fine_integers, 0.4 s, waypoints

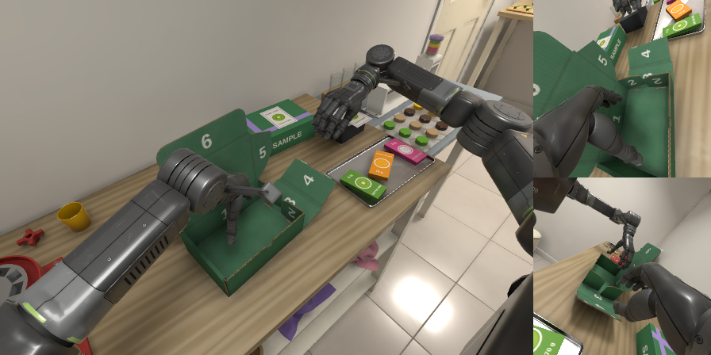R 523 -312 158, -5 50 -86, -6 86 50, 38, tips 15 37 124, 21 90 126, 4 89 126, -12 89 121, -28 91 109. L 494 9 125, -1 2 -100, -64 77 2, 96, tips 15 12 123, 21 -103 125, 4 -106 125, -13 -107 122, -28 -104 102. Base. Camera 167 179 585, 57 -43 -70, -63 -77 -4
52309,-31206,15830,1159,-30042,-8101,3792,1488,3659,12420,2141,8966,12554,432,8935,12569,-1217,8948,12127,-2753,9088,10864,49405,926,12544,10633,-29487,-323,9600,1539,1197,12307,2109,-10348,12498,374,-10577,12550,-1278,-10660,12183,-2806,-10417,10233,0,0,0

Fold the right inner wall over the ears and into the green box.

52311,-31206,15830,1160,-30046,-8094,3726,1490,3678,12392,2132,8874,12548,437,8929,12574,-1210,8920,12159,-2757,9231,10841,49421,1170,5432,10634,-29487,-335,7147,1539,-410,12434,2102,-9183,12549,378,-8844,12497,-1267,-8842,12195,-2802,-9129,10853,0,-2,2
